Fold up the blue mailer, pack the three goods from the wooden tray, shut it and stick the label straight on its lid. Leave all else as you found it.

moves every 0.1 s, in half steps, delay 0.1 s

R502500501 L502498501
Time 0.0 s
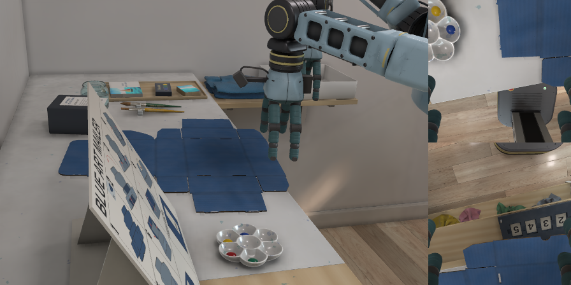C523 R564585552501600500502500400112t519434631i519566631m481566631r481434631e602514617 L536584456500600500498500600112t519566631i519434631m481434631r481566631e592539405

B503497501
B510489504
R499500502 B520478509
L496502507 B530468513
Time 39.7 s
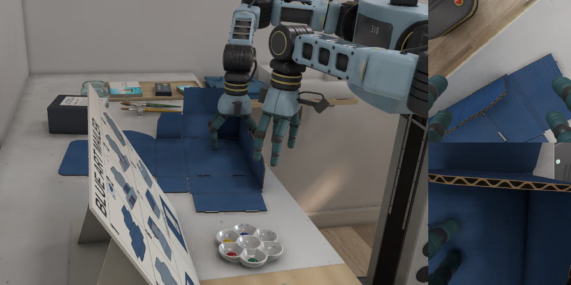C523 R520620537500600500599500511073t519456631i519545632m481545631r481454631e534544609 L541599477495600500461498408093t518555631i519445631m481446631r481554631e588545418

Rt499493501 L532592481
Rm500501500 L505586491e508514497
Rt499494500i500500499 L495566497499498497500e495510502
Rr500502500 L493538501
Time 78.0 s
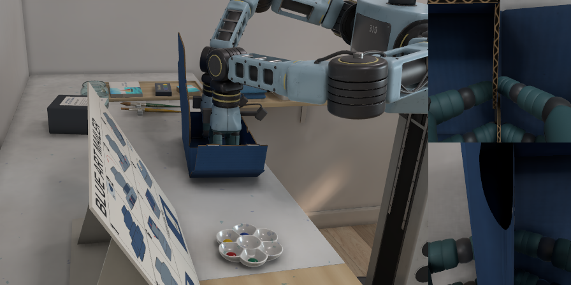C523 R506624553499599510511510401004t519495604i519515607m481515608r481496603e536531607 L512614494500600500512499401000t519503629i519490619m481493612r481506611e563552437

R502528505
hold
hold
hold
R502530505
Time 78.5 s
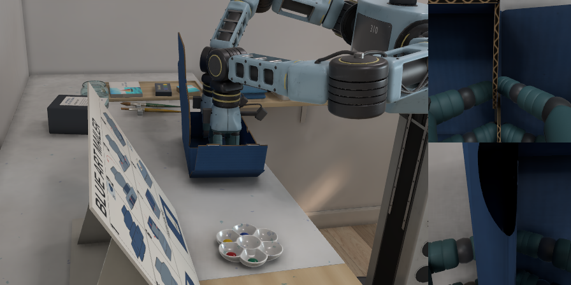C523 R506624553498600510511510401003t519495603i519515607m481516607r481496602e536531607 L512614494501600500512500401000t519503629i519490619m481493612r481506611e562552437

hold
R503528504
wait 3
Rt500502497i500489491m500488491r500508494
Rt500500499i500493495m500492495r500505498
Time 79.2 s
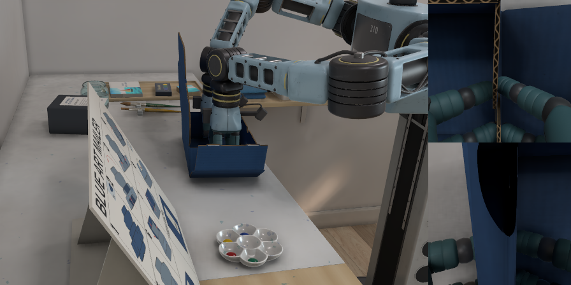C523 R506624553498600510511510401003t519495603i519515607m481516607r481496602e536531607 L512614494501600500512499401000t519503629i519490619m481493612r481506611e562552438

Rt500497502i500498498m500497498r500501501
R502530505t500495503i500502500m500501500r500498503
Rt500495503i500503501m500503501r500497504
R503528504t500496502i500504502m500504502r500496504
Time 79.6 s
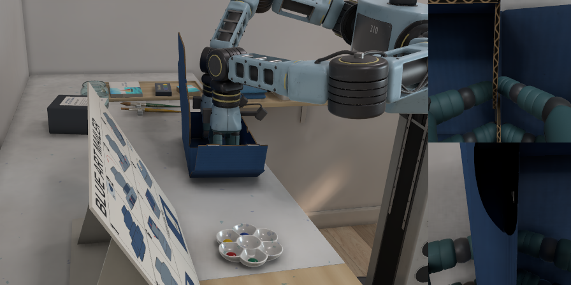C523 R505624554498599510511510401010t519491606i519517607m481518608r481495604e536531607 L512614494501600500512500401000t519503629i519490619m481493612r481506611e562552438

Ri500504502m500504502r500496503
R500502500500500500500t500503501i500501499m500501499r500502501 L497500501
Ri500500499
R498502499r500503500
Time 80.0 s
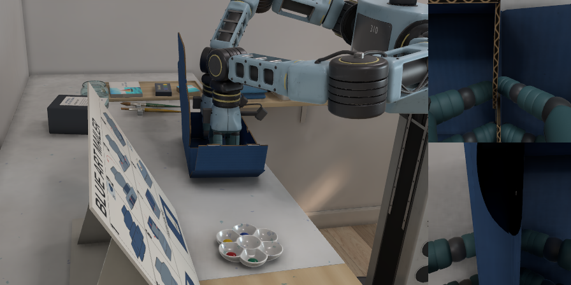C523 R505624554498599511512511401015t519489607i519520608m481520609r481492607e536531607 L512614494501600500512499401000t519503629i519490619m481493612r481506611e562552438

Rt500502500m500499499r500502500 L500502500
Ri500498500
Rt500501500
R502506501i500499500m500499500r500501500
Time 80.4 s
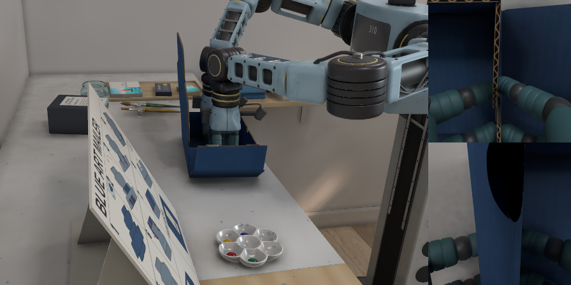C523 R505624554498599510512510401011t519493608i519520608m481520608r481495607e536531607 L512614494501600500512499401000t519503629i519490619m481493612r481506611e563552437

R502518501
R504532502501500498500r500501501
R504536502
Rt500500501
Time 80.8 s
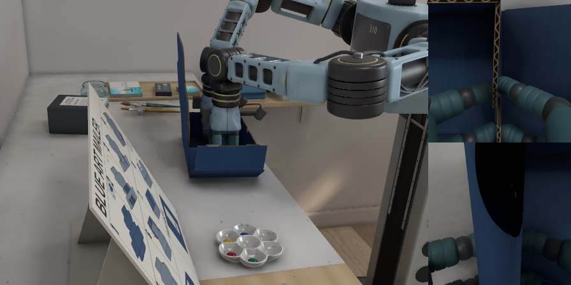C523 R505625554498600510511510401010t519493608i519519608m481520608r481495607e536531607 L512614494500600500512499401000t519503629i519490619m481493612r481506612e562552437

hold
Rm500500501
hold
hold
hold
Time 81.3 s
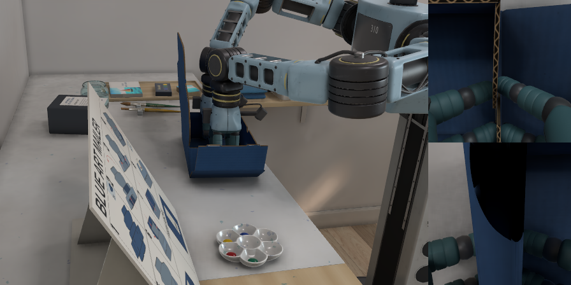C523 R505625553498600509512509401010t519493609i519519608m481520608r481495608e535532608 L512614494500600500512500401000t519503629i519490619m481493612r481506612e562552438

R503528504
R504520502
R504514502
R504510502
R503508499
R503508499
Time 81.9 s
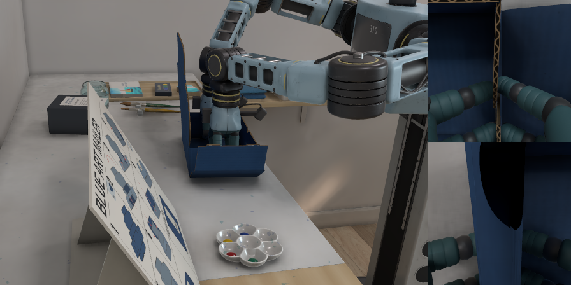C523 R505624553499600509512510401010t519493609i519519608m481520609r481495608e536531607 L512614494501600500512499401000t519503629i519490619m481493612r481506612e562552437

hold
hold
R503506499 L500500500500500496500
L502500501502500492500
L502500501501500489500
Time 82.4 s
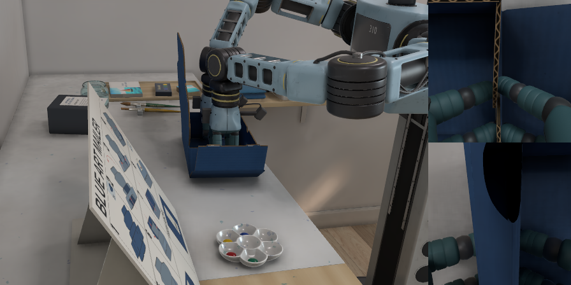C523 R505624553499600510511510401010t519493609i519519608m481520609r481495609e536531607 L512614494502600500512499401000t519503629i519489619m481493612r481506612e562552438

L503498499501500489500
L502498501502500492500
L502500501
hold
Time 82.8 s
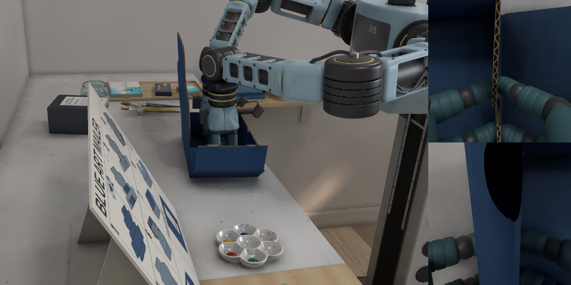C523 R505624553499599510511510401010t519493609i519519608m481520609r481495609e536531607 L513613494507600500512499401000t518503629i519489620m481493612r481506611e561552439

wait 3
L504500500
hold
hold
Rt500501500
hold
hold
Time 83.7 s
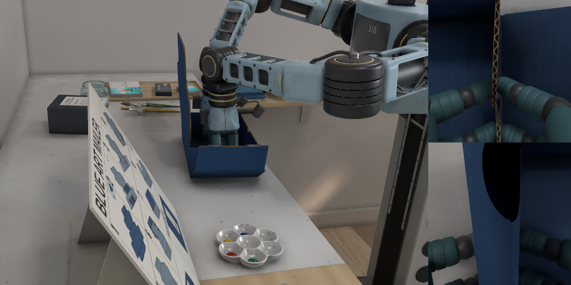C523 R505624553499599510511510401009t519494609i519519608m481520609r481495609e536531607 L513613494507600500512499401000t518503629i519489620m481493612r481506611e562552439

R504510502i500499500m500499499r500502499
R504516502t500501499i500498500m500498499
R504520502
R504524502r500502499
R503526504
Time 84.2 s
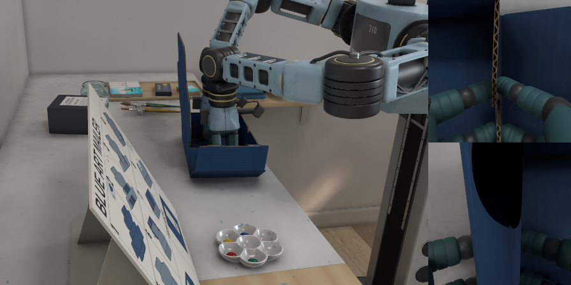C523 R505625553498599510511510401008t519494608i519518608m481519608r481496608e536531607 L513613494507600500512499401000t518503629i519489620m481493612r481506611e562552439

R503526504
R503528504
hold
hold
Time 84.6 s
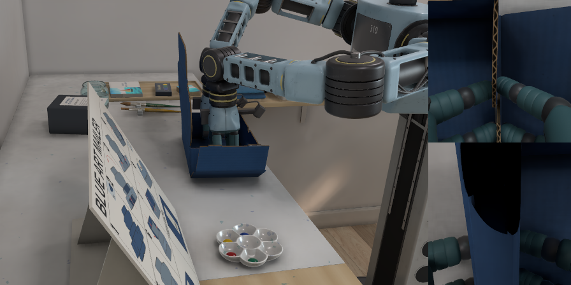C523 R505625553498600510511510401007t519494608i519518607m481519607r481496608e535531607 L513613494507600500512500401000t518503629i519489620m481493612r481506611e561552439

hold
R503530504
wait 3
R502528505507500499500
R503528508513502500500r500501500
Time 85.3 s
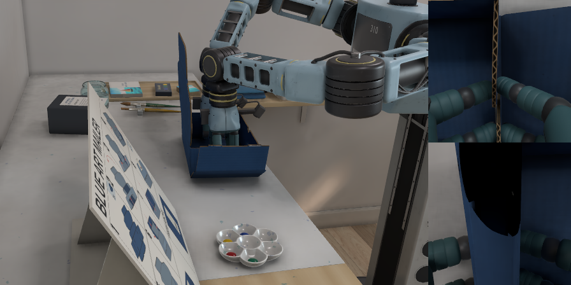C523 R505625553499600510512510401007t519494608i519518607m481519607r481496608e535532607 L513613494507600500512500401000t518503629i519489620m481493612r481506612e561552439

R503528508515500501500i500500501m500500501
hold
R502528505509500500500
Rt500500501
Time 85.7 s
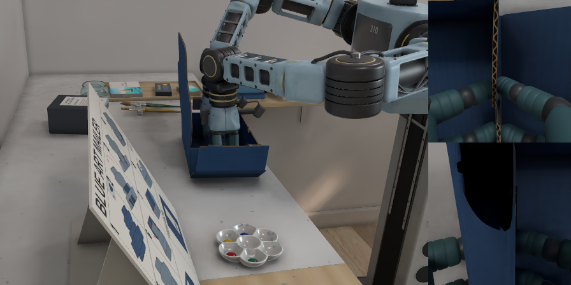C523 R505625554498599513511513402007t519495608i519518607m481519607r481496608e535531605 L513613494507600500512500401000t518503629i519489620m481493612r481506612e561552439

R502530505
Ri500500501
hold
hold
hold
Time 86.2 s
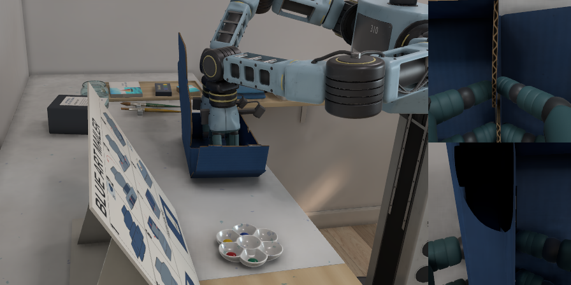C523 R505625554498599513511513402007t519494609i519518607m481519607r481496608e535531605 L513613494507600500512500401000t518503629i519489620m481493612r481506612e561552439

Lt500501500i500505498m500506496r500494496
Lt500501500i500501500m500501500r500499500
Lt500501501i500498500m500498500r500502500
Lt500501501i500495499m500496499r500504499
Lt500502502i500494499m500495499r500505499
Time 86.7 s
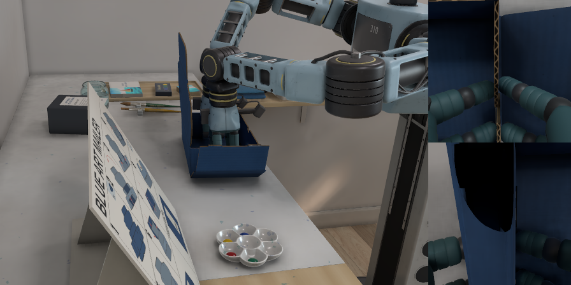C523 R505625554498599513511513402007t519494609i519518607m481519607r481496608e535531605 L513613494507600501512500401001t518506631i519488620m481491613r481508612e561552439

Lt500502501
Lt500519502i500490494m500487498r500513498
Lt500526501i500485494m500484500r500516500
Lt500525496i500489494m500487499
